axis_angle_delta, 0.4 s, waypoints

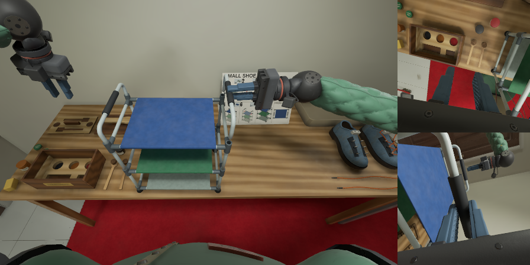R 542 -95 1247, 1 99 -10, 1 10 99, 17. L 561 423 1230, 5 15 -99, -1 -99 -15, 30. Base. Head 0 50. Camera 135 1 1559, 63 0 -77, 0 -100 0

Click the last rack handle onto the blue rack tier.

right position: -0.2 0.2 -0.2; rotation: 0.45 -0.50 0.74 0.8; gripper: 0.0
left position: 0.0 0.0 0.1
base: 0.0 0.0 0.0
head: -0.1 0.0
